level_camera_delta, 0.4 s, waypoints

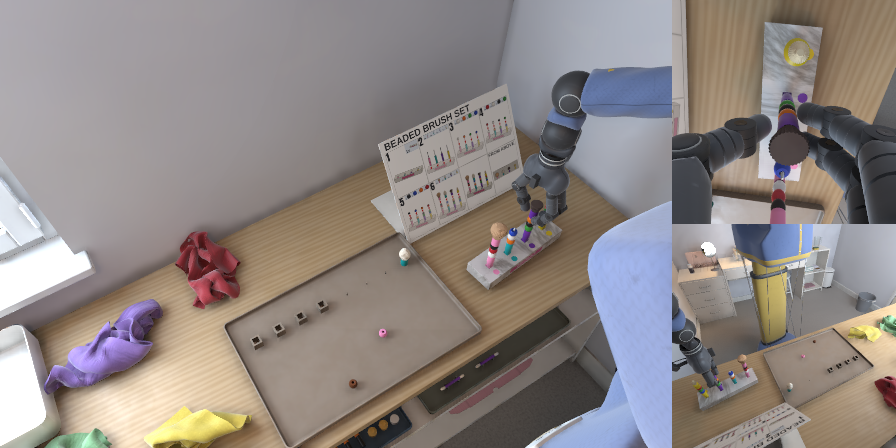R 426 1102 880, -1 100 0, 61 1 -79, 22, tips 0 -23 177, 15 21 178, -15 21 178. Base. Camera 1258, -5 79 61, 100 6 0

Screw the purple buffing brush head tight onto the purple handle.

R500501498501412500501t500500500i500501500m500500500 B500500500
